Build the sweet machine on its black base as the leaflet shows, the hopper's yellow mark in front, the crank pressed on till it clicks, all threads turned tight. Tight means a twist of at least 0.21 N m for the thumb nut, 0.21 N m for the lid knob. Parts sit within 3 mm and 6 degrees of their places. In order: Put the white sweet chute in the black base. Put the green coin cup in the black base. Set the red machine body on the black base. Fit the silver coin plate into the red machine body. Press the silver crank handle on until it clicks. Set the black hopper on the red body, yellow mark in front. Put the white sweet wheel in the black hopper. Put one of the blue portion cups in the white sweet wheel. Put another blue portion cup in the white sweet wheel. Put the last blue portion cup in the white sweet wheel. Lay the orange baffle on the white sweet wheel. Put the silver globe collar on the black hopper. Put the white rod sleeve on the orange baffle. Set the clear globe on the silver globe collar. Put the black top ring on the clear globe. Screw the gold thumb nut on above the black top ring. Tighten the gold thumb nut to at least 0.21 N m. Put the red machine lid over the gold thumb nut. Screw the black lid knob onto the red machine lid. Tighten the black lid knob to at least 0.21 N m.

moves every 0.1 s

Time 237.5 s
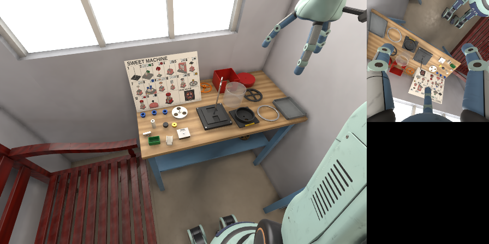C552 R577562360500600500404500473142t500418647i571541647m429541647e552513277

hold
R500502500
R500508500e500508500
R500515500e500517500
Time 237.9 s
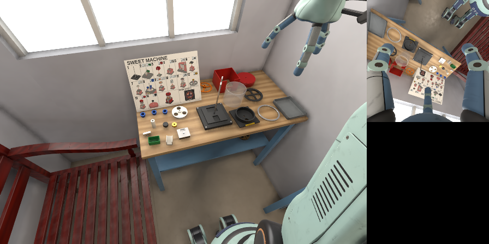C552 R577563360500600499404500473142t500418647i571541647m429541647e552512277

R500520499e500523501
R500523499e500523500
R500525500e499522500
R500524501e499521500
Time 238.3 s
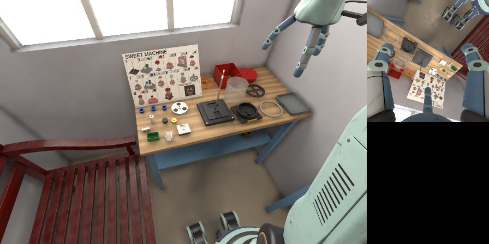C552 R577564359500600500404500473142t500418647i571541647m429541647e552512277

R500522500e499521500
R500522500e499521501
R500521500e499521501
R500521501e499521501
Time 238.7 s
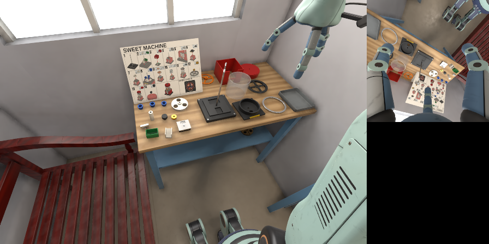C552 R577565359500600500404500473142t500418647i571541647m429541647e552514276

R500521501e499521501
R500521500e498521501
R500522500e498521501
R500520500e498521501
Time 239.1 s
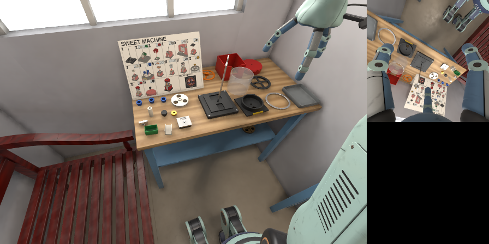C552 R578565358500600500404500473142t500418647i571541647m429541647e551513275

R500515500e498521501
R500509499e498516501
R500503499
hold
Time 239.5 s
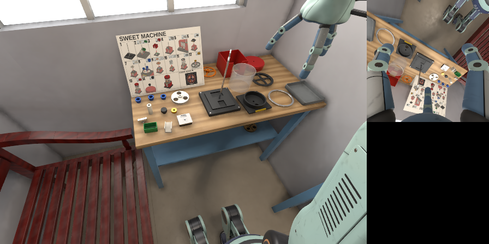C552 R578562356500600500404500473142t500418647i571541647m429541647e551513274

hold
hold
hold
R491508501501504500500t500509500i492495500m508495500
R481516501501508500500t500512500i490494500m510494500
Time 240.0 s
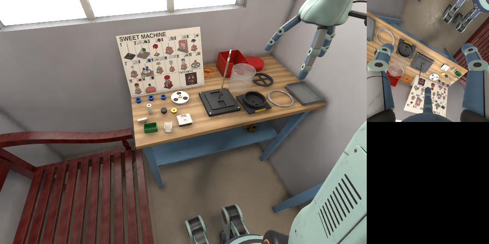C552 R577564356500600500403500475142t500420647i569540647m431540647e550513273

R477520501501509500500t500511500i490495500m510495500
R477521502502510500500t500508499i491495499m509495499
R476521502502510500500t500506500i491495500m509495500
R476520501502510501500t500505500i491494500m509494500
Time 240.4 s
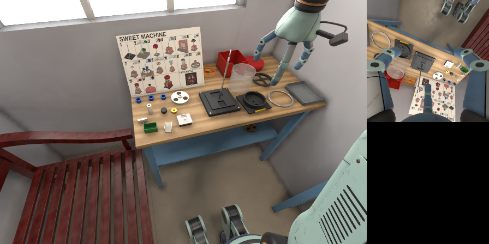C552 R568572356501600502401501488117t500432647i557533647m443533647e548512269

R476520501502510501500t500506500i490494500m510494500
R476520501501510501500t500507500i490494500m510494500
R476520502501510501500t500508500i490495500m510495500
R476520502502510501500t500508500i490494500m510494500
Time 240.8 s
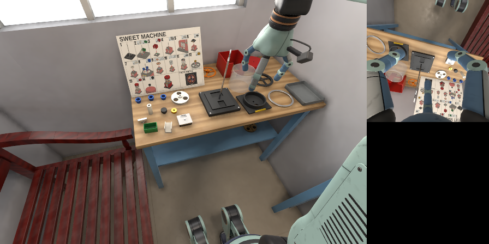C552 R556581357500600504400500505091t500441647i545526647m455526647e547511268

R476519501502510501500t500508500i490494500m510494500
R476519501502509501500t500508500i490494500m510494500
R476520502502509501500t500509500i489494500m511494500
R476520502501510501500t500511500i489494500m511494500
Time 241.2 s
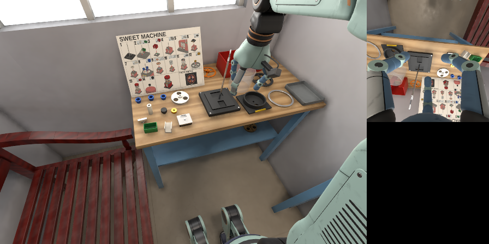C552 R545590358501600508402499519067t500451647i533519647m467519647e546511267

R476520501501510501500t500512500i489494500m511494500
R476519501502510501500t500512500i489494500m511494500
R476519501502510501500t500512500i489493500m511493500
R475519502502510502500t500513500i495497500m505497500
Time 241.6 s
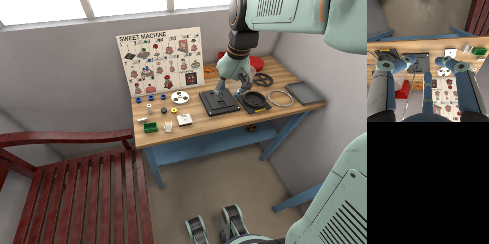C552 R534598359501600510406498534038t500466647i520512647m480512647e545512269

R476520502502510502500t500513500i495497500m506497500
R476520502502509501500t500513500i496498500
R475520501501509501500t500504498i492496497m508496497
R475519502501510502500t500514493i478488488m521488488
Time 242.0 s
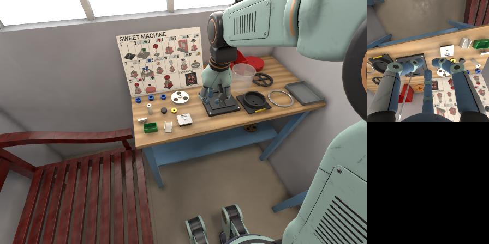C552 R524607359501599512412495547019t500481647i514508647m486509647e543513273

R476520502502510502500t500505498i494496497m506496497
R477520501502510502500t500513495i487492492m513492492
R476520501502510502500t500516492i481490485m519490485
R476520502502510502500t500495504i508506504m492506504
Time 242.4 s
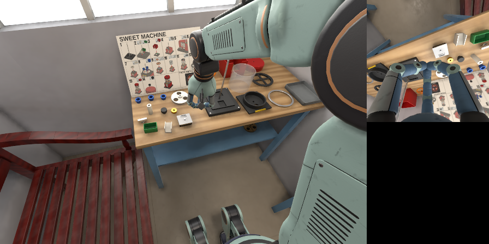C552 R513616360501599514420492560000t500491642i505501642m494501642e540515277

R476520502502509502500
R476520502501509502500t500493504i509507505m491507505
R476520502501510502500
R476520502502510502500
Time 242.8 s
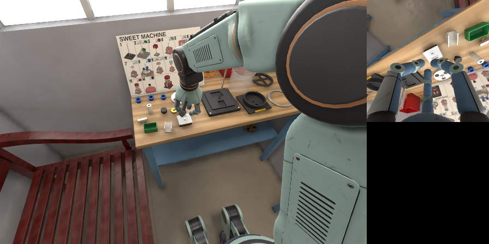C552 R503624361500599516430489571016t500484647i514508647m486508646e535519283

R477521502502510502500
R477521502502510502500
R477522502502509502500
R479521502502509502500
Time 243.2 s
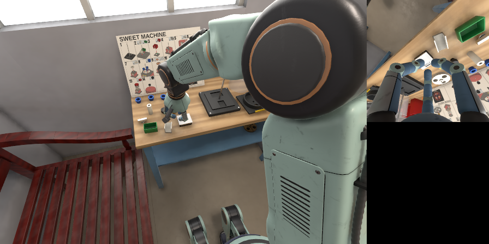C552 R492634362501598519442485580017t500483647i515508647m485508647e530523288

R483519501501508502500
R488515501501506502500
R494508501
hold
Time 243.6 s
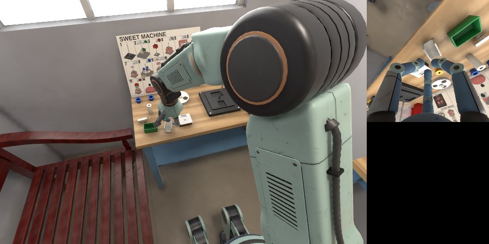C552 R487640362500598520450483585017t500483647i515508647m485508647e526526291

hold
hold
hold
R500507497500501500500
R500513494
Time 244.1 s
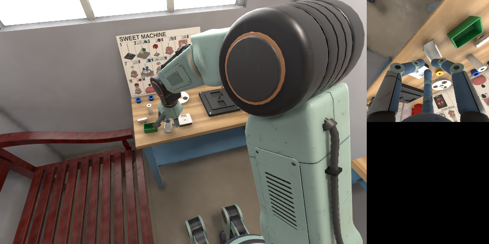C552 R487642362500598520450482585017t500483647i515508647m485508647e526526292

R500515495
R500514498
R500511500
R500508501
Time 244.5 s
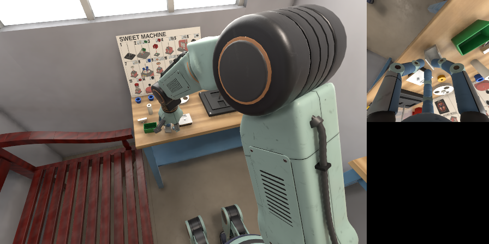C552 R487647361500598520450482585017t500483647i515508647m485508647e524528293

R500505500
hold
hold
Rt500505500i495497500m505497500
hold
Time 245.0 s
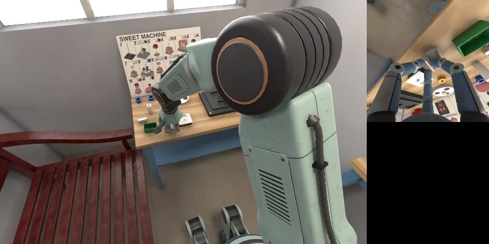C552 R487648361500598520450482585016t500484647i514508647m486508647e524529294

Rt500505500i495497500m505497500
Rt500505500i495497500m505497500
Rt500505500i495497500m505497500
Rt500501500i499499499m506497499
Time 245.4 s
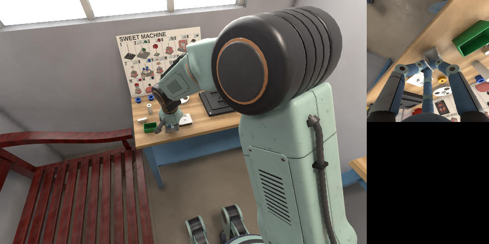C552 R487648361500598520450482585005t500490647i510506648m491505648e524529294

Rt500503499i495497497m505498498
Rt500508496i488493493m510495494
Rt500513493i482490489m514493490
Rt500513492i481489487m516492488
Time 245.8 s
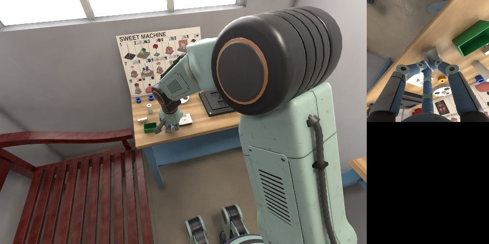C552 R487648361500598520450482585001t500492647i509505647m493503647e524529294

Rt500513493i481489488m517492489
hold
Rt500512494m516492490
hold
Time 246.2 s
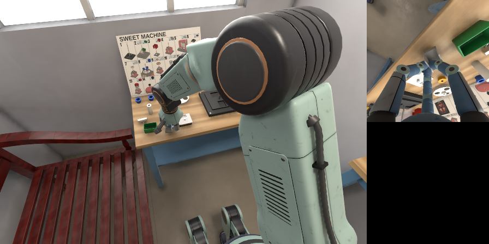C552 R487648361500598520450482585000t500492646i508505647m494502646e524529294

hold
R502490501
R507479503
R519473508501498500500
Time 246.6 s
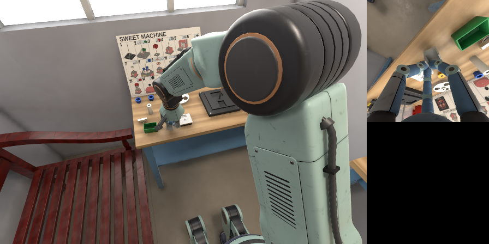C552 R489642362500598521450482585000t500492646i508505647m494502646e526527292

R530473513500497500500
R539477516500496500500
R544482518500496499500
R546488519500496499500
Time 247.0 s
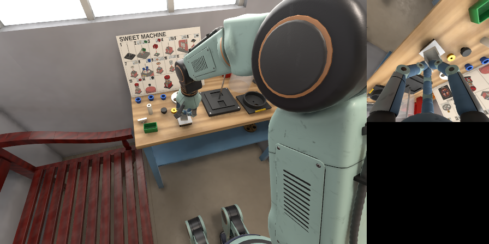C552 R504634368499598521446482582000t500492646i508505647m494502646e534522289

R547492521500496500500
R547496522500496500500t500512493m516493489
R547498522500495499500
R545501523500495499500
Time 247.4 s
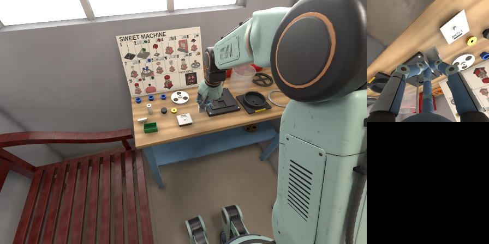C552 R527632378498598520439482578000t500493646i508505647m494502646e540523292

R544504525500495500500
R544506528500495500500
R541509528501495499500
R536511527501495499500i481488487m516494490
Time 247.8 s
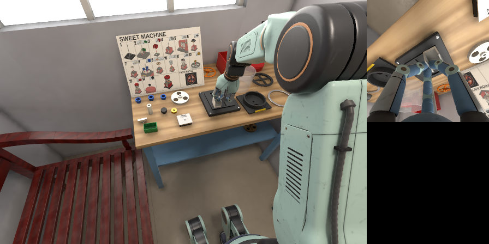C552 R545635390496598520434482573000t500493646i508505647m494502646e546529300

R530511525500495500500
R520509519500497500500
R512506513501498499500
R505503507
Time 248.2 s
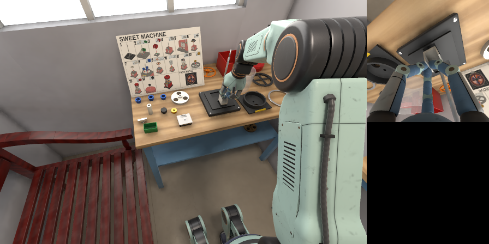C552 R553638398495598520430483569000t500493646i508505647m494503646e550535308

R502501502
hold
hold
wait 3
R500501500500500503500
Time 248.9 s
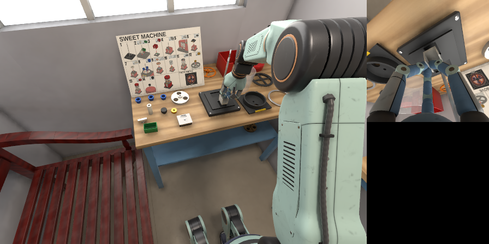C552 R553638398496598520430483569000t500493646i508505647m494503646e550536308

R501504500501500506500
R501505499502500509500
R501506499502499510500
R501505500502499508500
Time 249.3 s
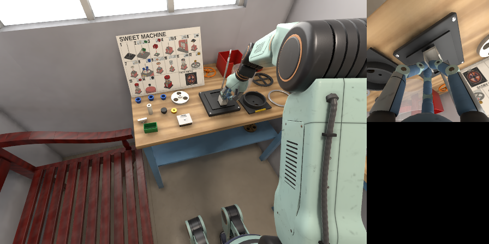C552 R553640398484596522432473569000t500493646i508505647m494503646e553536309

R500505500
R500504499500500502500m516495491
R501503499
R502501499500500500500
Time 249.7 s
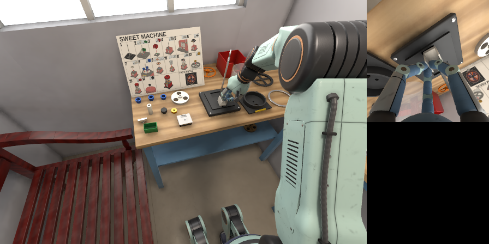C552 R554642397480595523434470568000t500493646i508505647m494503646e554537309

R502500499
R502500499
R501500499499500499500
R500501500499500498500
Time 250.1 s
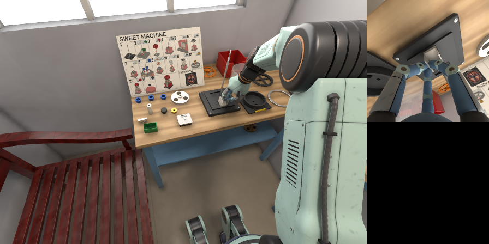C552 R554642397481596522433471568000t500493646i508505647m494503646e554537309

R498501501498500495500
R497502501497500494500
R497503501497500493500t500511494i480487486
R498503501498500494500
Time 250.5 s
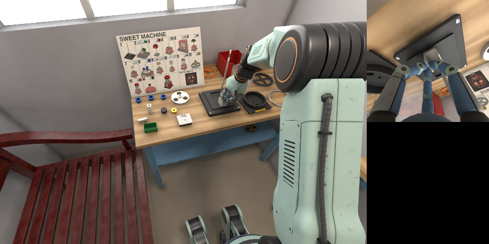C552 R553643397489598519431479569000t500493646i508505647m494503646e552538310

R499503501
hold
R500501500
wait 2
Rt500507497i487492493m510497495
Rt500501499i498499499m502499499
Rt500498500i501501500m499501500
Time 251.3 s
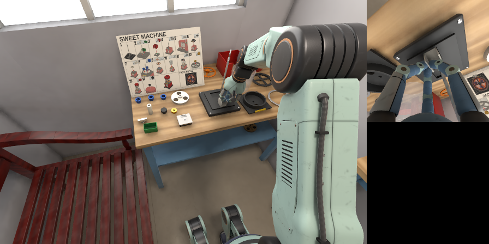C552 R553644398491598518430481569002t500492646i509506648m493503647e551538311

Rt500496500i503502500m497502500
Rt500493500i505503499m494504500
Rt500493500m493505500
Rt500496500i503501499m495504500
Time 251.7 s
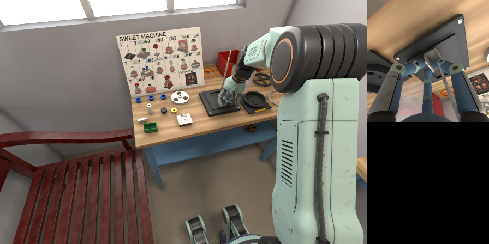C552 R553644397491598518430481569014t500485646i513508647m488507646e551538311

Ri501500500m498502500
R500495500
R499485498
R495478492t500497500i502501500m497502500
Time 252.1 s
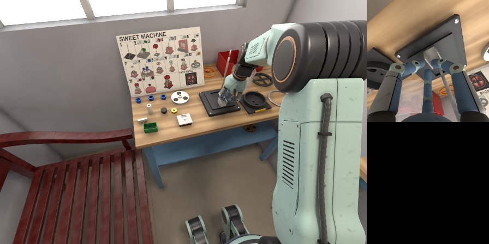C552 R553640397491598518431481569016t500484646i514508647m486508646e551537309

R485479480499501500500
R474485469499502500500i502501500
R466492464499503499500
R461497464498504499500
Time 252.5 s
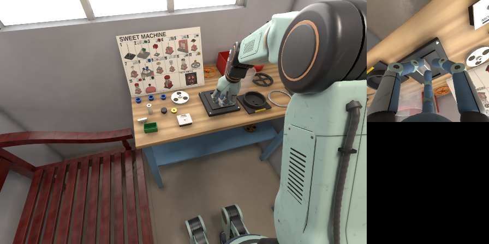C552 R541634384493598518433482572021t500481646i516509647m484510646e546528299

R459500465498504499500
R459502466498504499500
R459503467498505499500
R457504468498506499500
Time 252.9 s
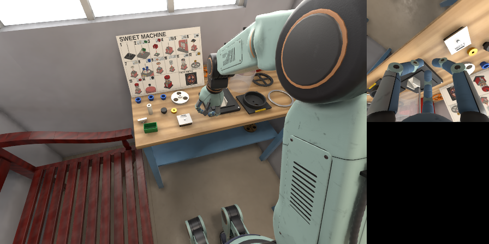C552 R523635369496599516438485577021t500481646i516509647m483510646e540522290

R457505468497506499500
R457505468497506499500
R456505469498507499500
R456505470498507499500
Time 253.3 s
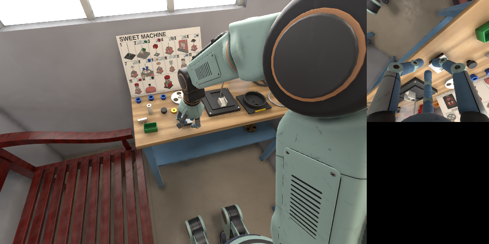C552 R504637355500599514445488583021t500481646i516509647m483510646e535520286

R456506471497507498500
R457506472497508498500
R459505475498508498500
R466503479498507499500
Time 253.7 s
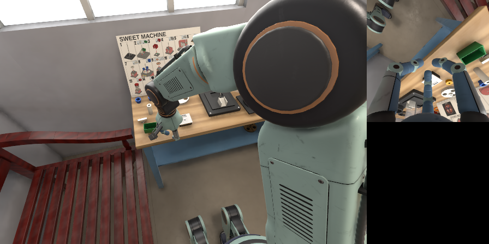C552 R486639344505599510455493589021t500481646i516509647m483510646e528522285

R476502486499505499500
R485501492499503500500
R494501497
R499500499
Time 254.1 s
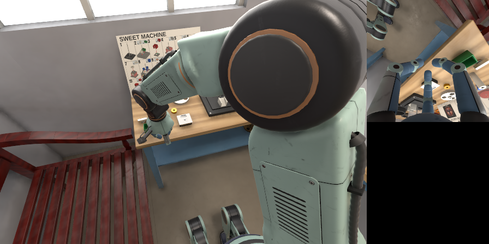C552 R480640340505599509458494591021t500481646i516509647m483510646e524523285

R500500500500500500500
hold
hold
B501499500
B506495500
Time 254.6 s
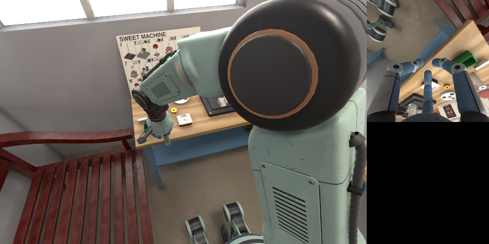C552 R480640340506599509458494591021t500481646i516509647m483510646e524523285

B514490500
B522483500
B529477500
B535473500
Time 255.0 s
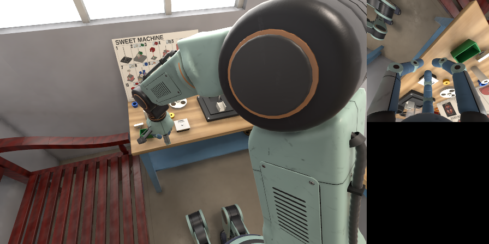C552 R480640340506599509458494591021t500481646i516509647m483510646e524523285

R501500501 B540470500
B543467500
B545465500
B546464500
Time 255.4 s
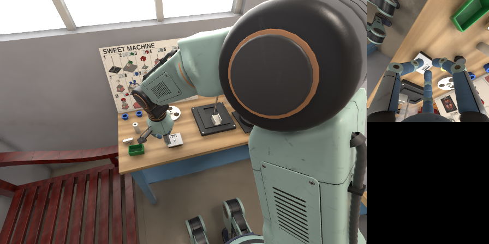C552 R480640340505599509458494591021t500481646i516509647m483510646e524523285

B545465500
B542467499
B538470499
B532475500
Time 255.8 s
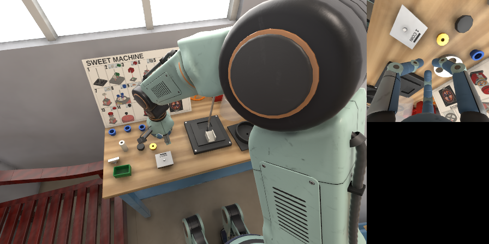C552 R480640340505599509458494591021t500481646i516509647m483510646e524523284

B527480500
B519485500
B511491500
hold
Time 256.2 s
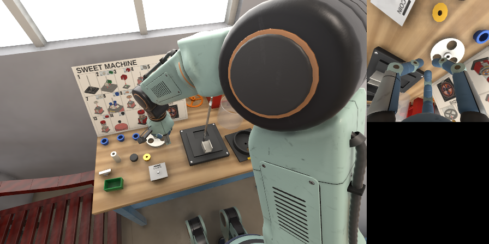C552 R480640340505599509458494591021t500481646i516509647m483510646e524523284

hold
hold
hold
hold
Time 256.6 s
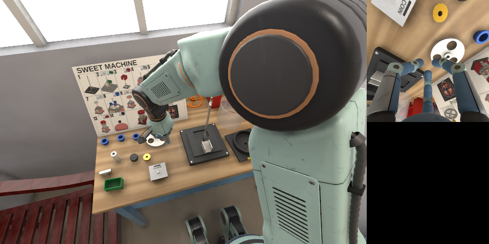C552 R480640340505599509458494591021t500481646i516509647m483510646e524523285

hold
R489500492500502499500
R478500484499503499500
R468500477499504499500
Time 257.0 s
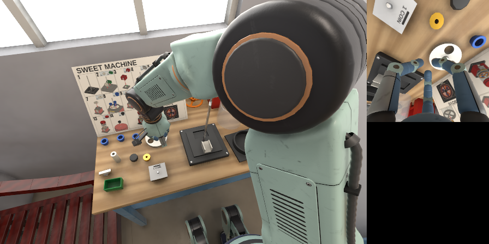C552 R476640337507599509460495592021t500481646i516509647m483510646e522523284

R462499473499506498500
R459499470499506498500
R459499470499506498500
R460498470499506498500
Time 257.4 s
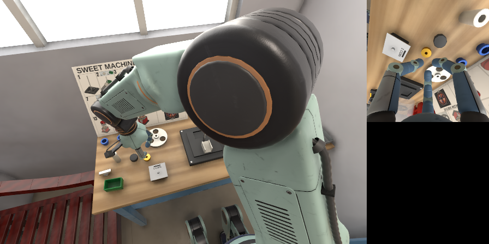C552 R461639326510599507467496594022t500481646i516509647m483510646e513526283

R460498469498506498500
R461499468498505499500
R462500469499505499500
R466502472500505499500
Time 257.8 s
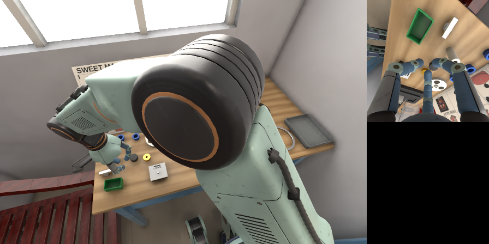C552 R444639313513599505475499597022t500481646i516509647m483510646e502531280

R471505476499504499500
R479506483499503499500
R487506489
R494504494
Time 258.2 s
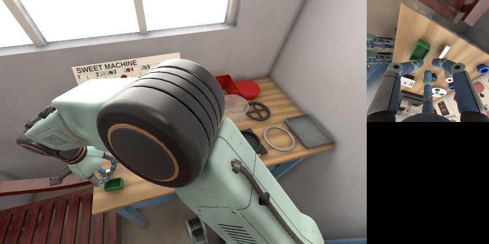C552 R432641303516599503481500598022t500481646i516509647m483510646e495536278

hold
hold
hold
hold
R501508500
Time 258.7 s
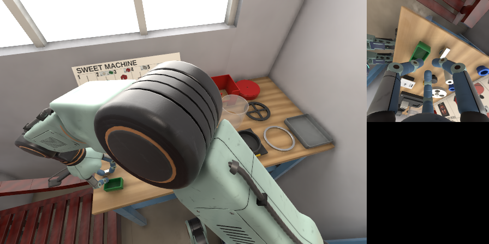C552 R432642303515599503481500598022t500481646i516509647m483510646e495536278

R501516500500501500500
R501517500
R500514501
R500511500
